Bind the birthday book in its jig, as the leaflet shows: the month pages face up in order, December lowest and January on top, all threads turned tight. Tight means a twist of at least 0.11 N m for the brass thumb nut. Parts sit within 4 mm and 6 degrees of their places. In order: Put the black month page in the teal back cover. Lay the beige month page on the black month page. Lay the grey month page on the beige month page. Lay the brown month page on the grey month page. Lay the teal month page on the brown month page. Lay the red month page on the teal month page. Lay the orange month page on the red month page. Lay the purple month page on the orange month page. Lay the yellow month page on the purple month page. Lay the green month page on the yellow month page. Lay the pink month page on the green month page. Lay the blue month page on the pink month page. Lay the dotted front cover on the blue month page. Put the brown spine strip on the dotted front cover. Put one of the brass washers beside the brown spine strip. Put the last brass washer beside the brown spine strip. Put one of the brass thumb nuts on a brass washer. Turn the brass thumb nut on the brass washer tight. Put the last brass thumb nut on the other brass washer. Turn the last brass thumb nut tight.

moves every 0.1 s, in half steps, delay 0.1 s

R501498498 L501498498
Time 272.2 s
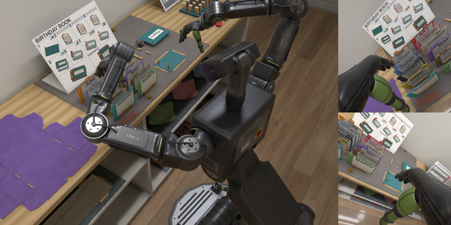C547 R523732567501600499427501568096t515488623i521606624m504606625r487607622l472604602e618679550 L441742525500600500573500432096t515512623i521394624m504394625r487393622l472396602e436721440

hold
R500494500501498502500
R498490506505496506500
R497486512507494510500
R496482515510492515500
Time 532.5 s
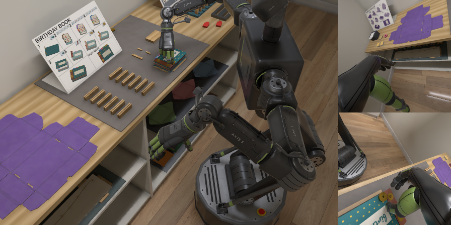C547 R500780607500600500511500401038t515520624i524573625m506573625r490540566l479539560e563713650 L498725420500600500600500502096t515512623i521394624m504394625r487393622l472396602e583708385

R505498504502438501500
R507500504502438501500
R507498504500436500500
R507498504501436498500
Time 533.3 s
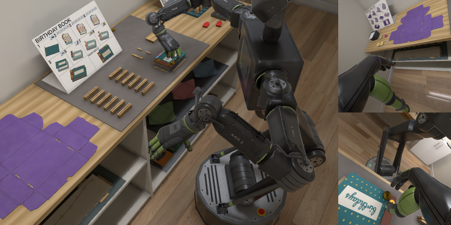C547 R502780609500600499585500448038t515520624i524573625m506573625r490540566l479539560e546712642 L498726420500600500600500502096t515512623i521394624m504394625r487393622l472396602e583708385

R504498501500478500500
hold
hold
hold
R501518498
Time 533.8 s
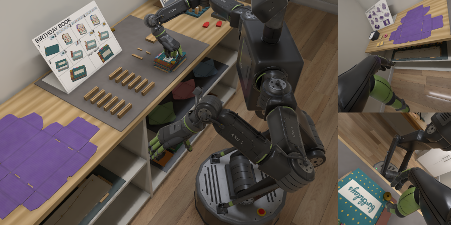C547 R503780609500600499590500457038t515520624i524573625m506573625r490540566l479539560e544712642 L498725420500600500600500502096t515512623i521394624m504394625r487393622l472396602e583708385

R499538498
R498538499
R500526500
R502512501
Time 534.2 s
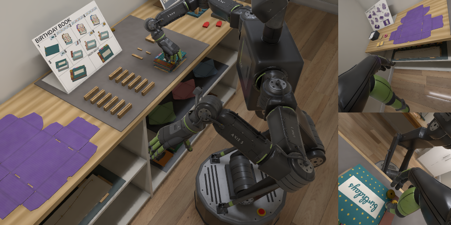C547 R502787609500600499590500456037t515521624i524573625m506573625r490540566l479539560e543714640 L498726420500600500600500502096t515512623i521394624m504394625r487393622l472396602e583708385

hold
hold
R503506503501500498500
Rt499499501
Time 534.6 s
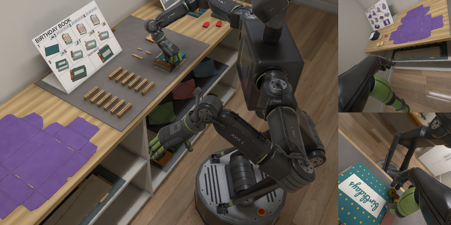C547 R502787609499600500590501457037t515521624i524573625m506573625r490540566l479539560e543715640 L498726420500600500600500502096t515512623i521394624m504394625r487393622l472396602e583708385

R502506501
hold
hold
R501504502
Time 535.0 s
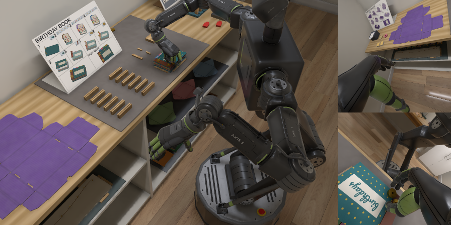C547 R502787609499600501590501457037t515521624i524573625m506573625r490540566l479539560e543715640 L498726420500600500600500502096t515512623i521394624m504394625r487393622l472396602e583708385

R501502502
R502500501
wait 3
Rt499498500
Rt499503500i500497500m500497500
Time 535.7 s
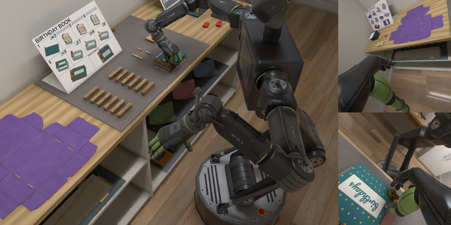C547 R502787609500600500590500457038t515520625i524573625m506573625r490540566l479539560e543715640 L498725420500600500600500502096t515512623i521394624m504394625r487393622l472396602e583708385

Rt500505500i500496500m500495500
Ri500496500m500495500
Rt500506500i500496500m500495500
R504502501t500506499i500496500m500495500
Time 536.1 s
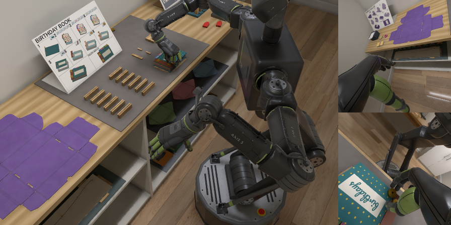C547 R502787609500600500590501457031t515522625i524569625m506569625r490540566l479539560e543714640 L498726420500600500600500502096t515512623i521394624m504394625r487393622l472396602e583708385

Rt500507499i500495500m500495500
Ri500495500m500495500
Rt500505500i500495500m500495500
Rt500505500i500495500m500495500
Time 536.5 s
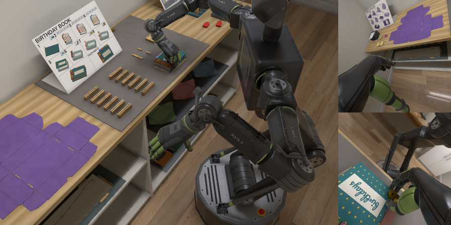C547 R502787609499600500590501457023t515526624i524565625m506563625r490540566l479539560e543715640 L498726420500600500600500502096t515512623i521394624m504394625r487393622l472396602e583708385

Rt500502500i500500499m500495500
Rt500499500i500501500m500495500
Rt500503499i500498499m500499499
Rt500508498i500495499m500497498r500500498l500500499
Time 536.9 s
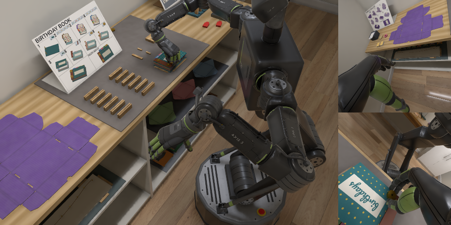C547 R502787609500600500590500457018t515528625i524563625m506559626r490540566l479539560e543715640 L498726420500600500600500502096t515512623i521394624m504394625r487393622l472396602e583708385

Rt501512497i499493499m500496498r500500497l501500497
Rt501513497i499494499m500495498
R502492501t501510498r500500497
R502480501r500500497l501500497
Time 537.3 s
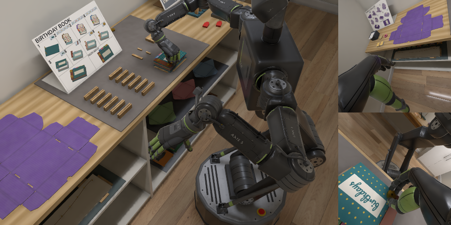C547 R502787609500600500590500457010t515533623i524559625m507557624r490540563l479539557e543714640 L498726420500600500600500502096t515512623i521394624m504394625r487393622l472396602e583708385

R502470501i499493498m499496499
R502466501t501506498i499495498m499498499r500500497
R502474501r500500497l500500498
Rt501507498m500498499l500500498
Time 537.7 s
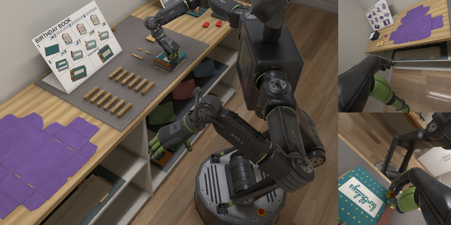C547 R502781609500600500590500457012t515531624i524560625m506557625r490540560l480539555e544713641 L498726420500600500600500502096t515512623i521394624m504394625r487393622l472396602e583708385

Ri499495499r500501498
hold
Rr499501499l500501499
R501488498500492500500
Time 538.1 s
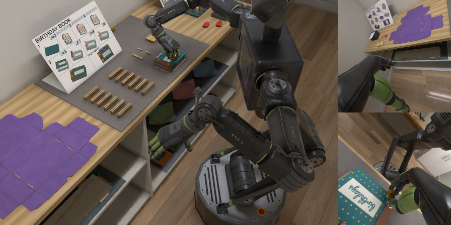C547 R502781609500600500590500457015t515530624i524562626m506558625r491541558l479539553e544713641 L498726420500600500600500502096t515512623i521394624m504394625r487393622l472396602e583708385

R501478498500480500500
R499474498500466500500i499493498r500501499l500501499
R497480497500458500500
R495484496500454500500
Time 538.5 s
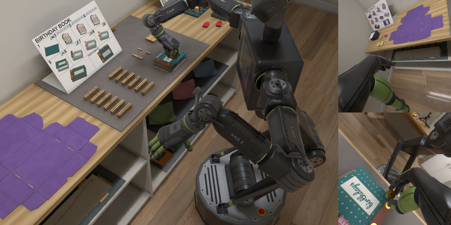C547 R501777609500600500597500474015t515530624i524562626m506558625r490541557l479541552e541711639 L498725420500600500600500502096t515512623i521394624m504394625r487393622l472396602e583708385

R495488494500452500500
R495488494500450500500e478478483 Le499500502
R497490497500452500500e482462484
R497492497502452501500e484466485
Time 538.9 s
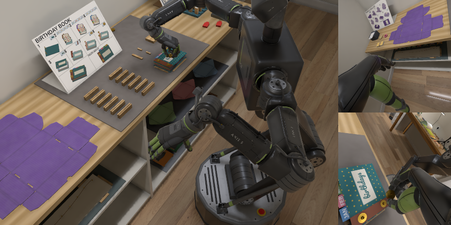C547 R500774608500600500599500510015t515530624i525562626m506558625r490542557l479541552e536707636 L498725420500600500600500502096t515512623i521394624m504394625r487393622l472396602e583708385

R495496496502452501500e484480485
R495502496500452500500
R495506496500452500500
R495506496500452500500
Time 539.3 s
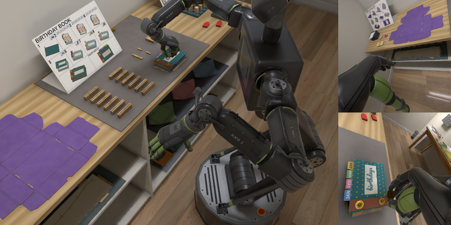C547 R499775607500600500589500545015t515530624i525562626m506558625r490542557l479541552e534704633 L498726420500600500600500502096t515512623i521394624m504394625r487393622l472396602e583708385

R497508497500452500500t502509498i498492497m500497499r500501499l500501500
R497512497500452500500
R495516494502454501500
R495520496502460501500
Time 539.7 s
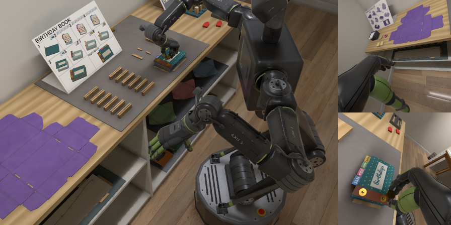C547 R497777606500600500567500574015t515529625i524561626m506558625r490543556l478542551e532705632 L498726420500600500600500502096t515512623i521394624m504394625r487393622l472396602e583708385

R499524498500468500500
R500516500500482500500
hold
R502500501499500502500
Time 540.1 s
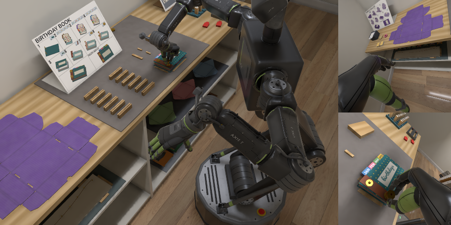C547 R497781605500600500551499586015t515529625i524561626m506558625r490543556l478542551e532706632 L498726420500600500600500502096t515512623i521394624m504394625r487393622l472396602e583708385

hold
hold
R505502504
R510506503
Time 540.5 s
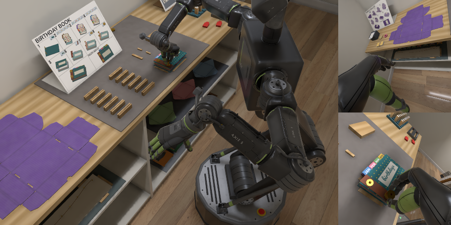C547 R497781605500600500551500586015t515529625i524561625m506558625r490543556l478542551e532706632 L498726420500600500600500502096t515512623i521394624m504394625r487393622l472396602e583708385

R510504503
hold
hold
hold
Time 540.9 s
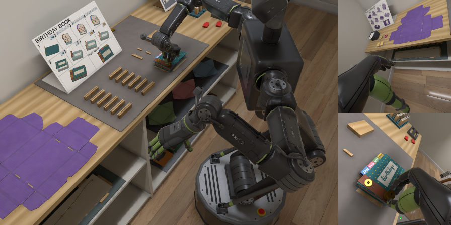C547 R498782606500600500551500586015t515529625i524561626m506558625r490543556l478542551e533706633 L498726420500600500600500502096t515512623i521394624m504394625r487393622l472396602e583708385

R502500501
hold
R502504499
R502506501
R502506501e497496497
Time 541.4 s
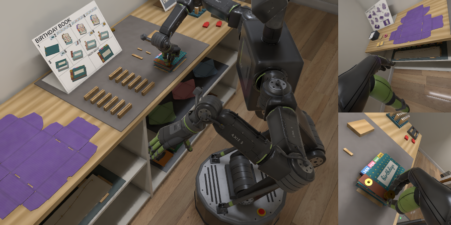C547 R498784606500600500552500586015t515529625i524561626m506558625r490543556l478542551e532707633 L498726420500600500600500502096t515512623i521394624m504394625r487393622l472396602e583708385

R502506501
hold
hold
hold
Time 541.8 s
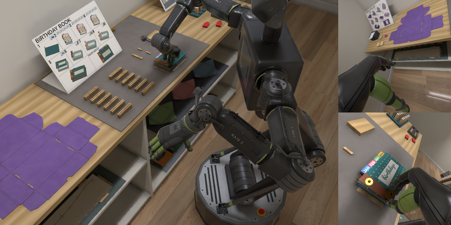C547 R498785606500600500552500586015t515529625i524562626m506558625r490543556l478542551e532706632 L498726420500600500600500502096t515512623i521394624m504394625r487393622l472396602e583708385

R502500501
R502504501
Rt501510498m500498500
Rt501511497m500498499
Rt501513497i498491498
Ri498490497m500497498
R502502501498508499500
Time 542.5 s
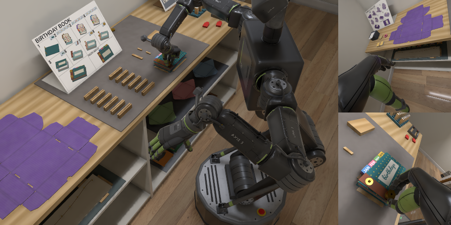C547 R498785606500600500552500586015t515530625i524562626m506558625r490543556l478542551e532706632 L498726420500600500600500502096t515512623i521394624m504394625r487393622l472396602e583708385

R502502501498548499500m500496499
R502502499500590500500l500500499
R505502497500610500500
R505502497498614499500e507514504
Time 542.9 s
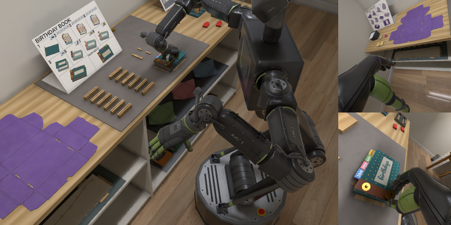C547 R498785605499600500583500555015t514529625i524561626m506558625r490543556l478542551e531709631 L498726420500600500600500502096t515512623i521394624m504394625r487393622l472396602e583708385

R504502499498616499500
R504502499498616499500
R504502499498616499500
R502502499498616499500t503514496i498493498m500498499
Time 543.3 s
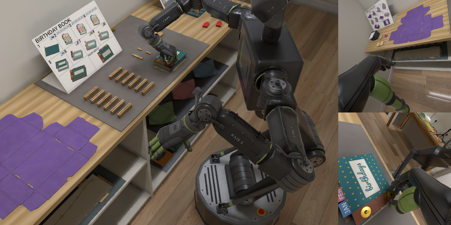C547 R498785605499600500599501483015t514528625i524560625m506557625r490543556l478542551e535711635 L498726420500600500600500502096t515512623i521394624m504394625r487393622l472396602e583708385

R502502499498616499500e564502544
R502500499498616499500
R504500501498616499500
R504502501498616499500t505515496i499494498
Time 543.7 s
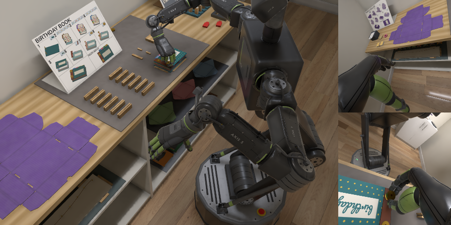C547 R497785604500600500542501409015t513528625i523559625m506557625r490543556l478542551e552712646 L498726420500600500600500502096t515512623i521394624m504394625r487393622l472396602e583708385

R504502501500616500500
R504500501500612500500
R504500499498598501500
R504500499498582501500t507515496
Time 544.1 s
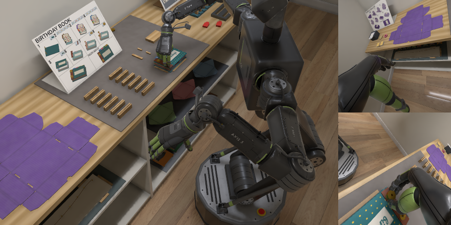C547 R496785605500600501461501408015t513529624i523560625m506558625r490543556l478542551e571712652 L498725420500600500600500502096t515512623i521394624m504394625r487393622l472396602e583708385

R504500499498572499500
R505500497498548499500
R506500495498520501500
hold
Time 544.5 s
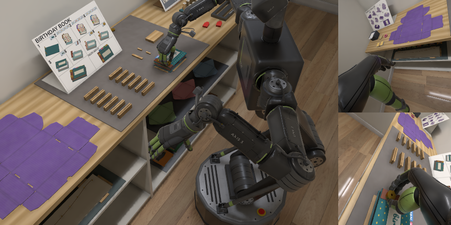C547 R496785605500600500427500432015t514529624i523560626m506558625r490543556l478542550e577712653 L498725420500600500600500502096t515512623i521394624m504394625r487393622l472396602e583708385

hold
R504500495501500498500t504509498i499495498m500498499
Rt501501500i500499500m500499500
Rt500498500i500502500m500502500
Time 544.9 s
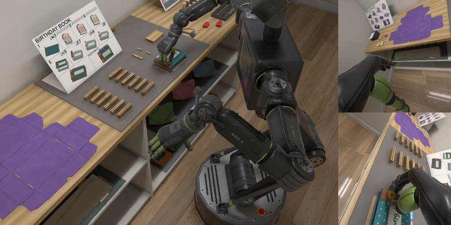C547 R496785605500600500426500433015t514529624i523561625m506558625r490543556l478542550e577712653 L498725420500600500600500502096t515512623i521394624m504394625r487393622l472396602e583708385

Rt500496500i500504500m500504500
R505500497t501493500i500509500m500511500r500499502l500499501
Rt502493500i500509500m500513500r500497503l501497503
Rt502496500m500509500r500498506l500499504
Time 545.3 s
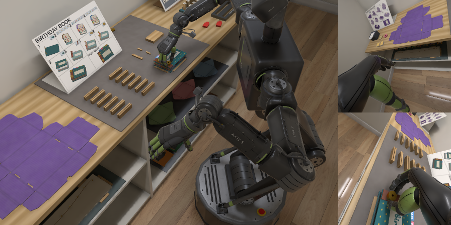C547 R497785605500600500426500433028t513523625i523567626m506565625r490542557l478541551e577712653 L498725420500600500600500502096t515512623i521394624m504394625r487393622l472396602e583708385

Rt501501500r500499504l501498504
Rr500500503l501500505
Rm500499500r500500502
R502498501500490500500r500500502l500500503
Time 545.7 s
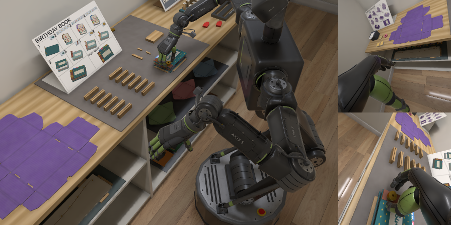C547 R497785605500600500426500433034t515522625i523571625m506572625r490540562l479539557e577712653 L498725420500600500600500502096t515512623i521394624m504394625r487393622l472396602e583708385

R504498501500462500500r500500502l500500502
R504498501500440500500r500500502
R502496501500428500500r500500502
R502496501500410500500r500500502e432494489
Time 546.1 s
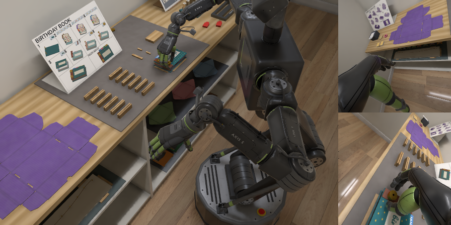C547 R497785605500600500450500413033t515522625i523571625m506571625r490540564l479539559e571712652 L498725420500600500600500502096t515512623i521394624m504394625r487393622l472396602e583708385

R500498500500392500500
R498498499500386500500
R499500498501384498500e399500460
R500498500502384501500
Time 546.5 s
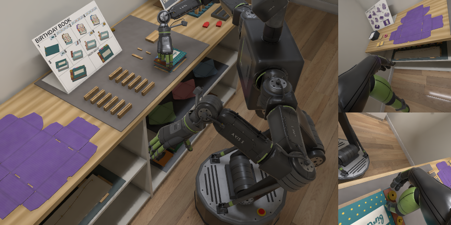C547 R497785605500600499527499404033t515522625i523571625m506571625r490540566l479539559e552712645 L498726420500600500600500502096t515512623i521394624m504394625r487393622l472396602e583708385

R500498500502384501500
R502498501502382499500e423494450
R500498500502382499500
R500498500504384501500
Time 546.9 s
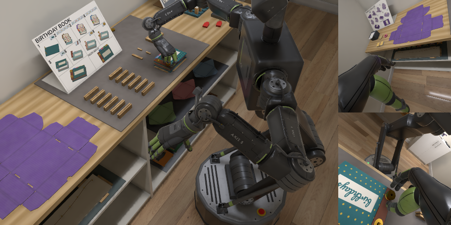C547 R497784605500600499591500459033t515522625i523571625m506571625r490540566l479539559e536711635 L498726420500600500600500502096t515512623i521394624m504394625r487393622l472396602e583708385

R502500501504384501500
R502498501502384501500e474484476
R502498501502384501500
R500498500502384501500
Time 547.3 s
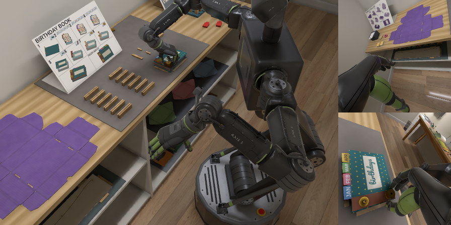C547 R497784605500600499590500544033t515522625i523571625m506571625r490540566l479539559e531708631 L498726420500600500600500502096t515512623i521394624m504394625r487393622l472396602e583708385

R500498500502384501500
R502498501502384501500e518480516
R502498501502386501500
R502498501500386500500
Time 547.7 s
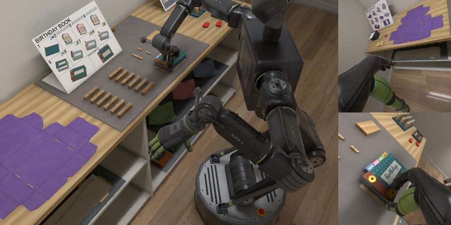C547 R497784605500600500524500597033t515522625i523571625m506571625r490540566l479539559e534705634 L498726420500600500600500502096t515512623i521394624m504394625r487393622l472396602e583708385

R504500501500386500500
R503500503500386500500e591522560
R503498503499386502500
R503498505499388502500
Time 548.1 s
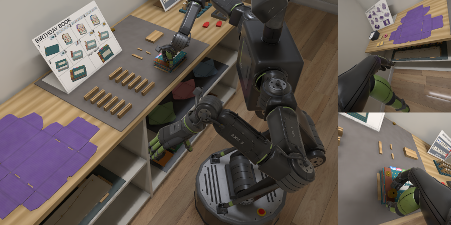C547 R497785604501600500442501581033t515522625i523571625m506571625r490540566l479539559e553707646 L498726420500600500600500502096t515512623i521394624m504394625r487393622l472396602e583708385

R503498505501394502500
R501498504501432502500
R499498502499474502500
hold
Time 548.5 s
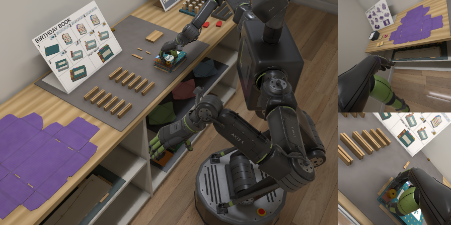C547 R498784605500600501405500532033t515522625i523571625m506571625r490540566l479539559e569710651 L499725420500600500600500502096t515512623i521394624m504394625r487393622l472396602e583708385

hold
hold
R501498502
Rt500506500i500495500m500495500
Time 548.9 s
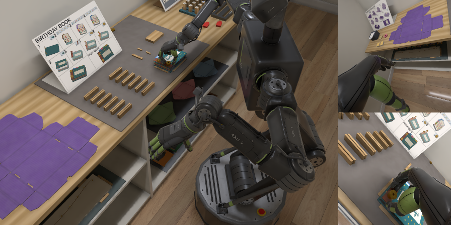C547 R497784605500600500405500531033t515522625i523571625m506571625r490540566l479539559e570710652 L498726420500600500600500502096t515512623i521394624m504394625r487393622l472396602e582708385

hold
Rt500506500i500495500m500495500
Rt500505500i500495500m500495500
Rt500505500i500495500m500495500
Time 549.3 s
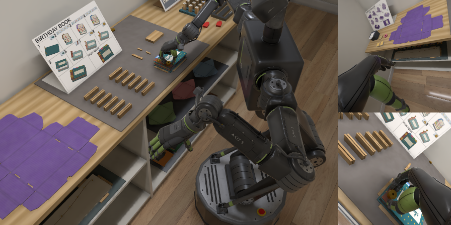C547 R498784605500600500405500531022t515528625i523566626m506566625r490540566l479539559e570710652 L498725420500600500600500502096t515512623i521394624m504394625r487393622l472396602e583708385

Rt500505500i500495500m500499500
Rt500501500i500494500m500501500
Rt500505498i500498499m500496498
Rt501510497i499496498m500493498r500500497l500500498
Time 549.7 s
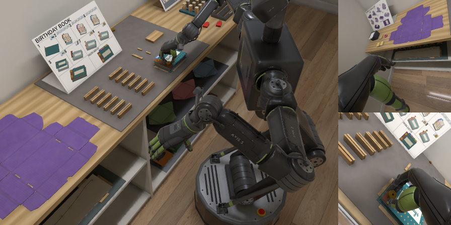C547 R497784605500600500405500531019t515530625i524562626m506565626r490540566l479539559e570710652 L498725420500600500600500502096t515512623i521394624m504394625r487393622l472396602e583708385

Rl501500497
R502498501500522500500t501510497i499495498
R500500500498568499500r500500497l501501497
R498500499498602499500r500500497
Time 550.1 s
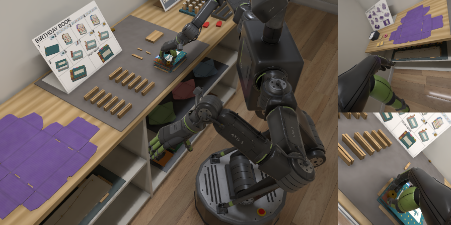C547 R498784605500600500410500544017t515532624i523562625m507564626r490540563l479539556e563709650 L498725420500600500600500502096t515512623i521394624m504394625r487393622l472396602e583708385

R499500498500614500500m499493497l500500498
R501500498500616500500t501511497r500500497l500500498
R501500498501616498500t502513497i499495499m499492497l500500498
R502500499499616498500t502513496i499494498r500501497l500501498e428504448
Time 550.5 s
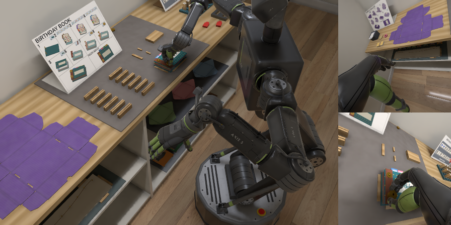C547 R497785605499600500473500596016t515532624i523562625m506564625r491540560l479540554e541710639 L498726420500600500600500502096t515512623i521394624m504394625r487393622l472396602e582708385

R503500497498616499500l500501498
R503500497498618499500i499493498m500491497e455492462 Le500500500
R502500499498618499500t500511497r499501499l500501499
R502498499498616499500e484504483
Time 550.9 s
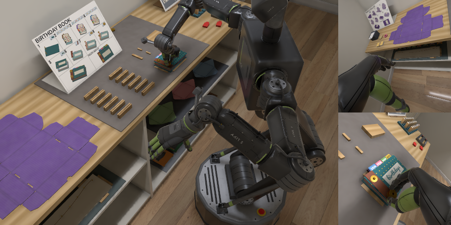C547 R497784605499600500557500582016t516533624i524563625m506565626r491541557l479541552e531709632 L498726420500600500600500502096t515512623i521394624m504394625r487393622l472396602e583708385

R503500497498616499500
R503500497498616499500r500501499
R502500499496618501500
R502500499498618501500
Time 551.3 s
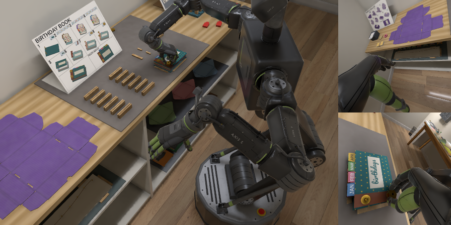C547 R497784606500600501599500510016t517531625i524562625m506563625r490542556l478542551e533712633 L498725420500600500600500502096t515512623i521394624m504394625r487393622l472396602e583708385

R503500497498616501500t498513496m500493497r500501499
R503500497498616501500
R502500499498618501500
R501500498497618503500i499496499m499495498
